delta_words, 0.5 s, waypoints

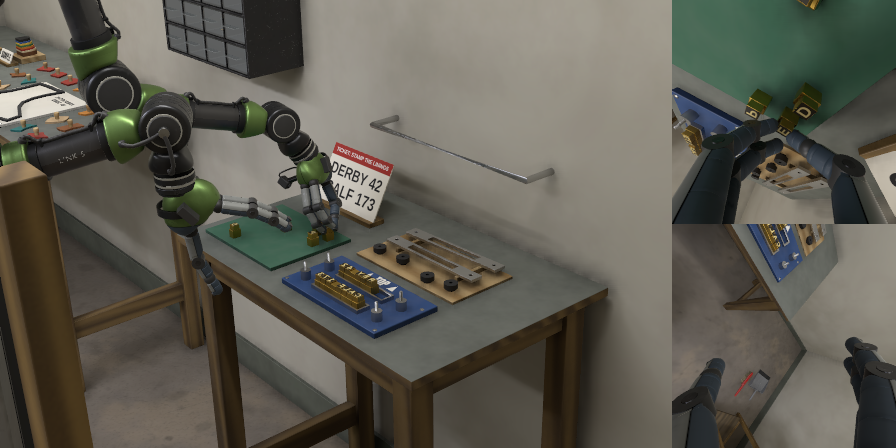R -161 659 1375, 67 74 6, 74 -67 7, 126, tips 0 -75 146, 12 74 147, -12 74 147. L -49 853 1904, 26 86 -43, 52 25 82, 5, tips 0 11 145, 12 -14 147, -12 -7 145. Base. Camera 888, -2 41 91, 100 4 0

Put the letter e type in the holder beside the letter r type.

R right 0i500500500m500500500 L right 24 up 51 near 67 tipaway 1 ccw 1 tipleft 1 close 5t500497499i500506498m500501500 B500500500
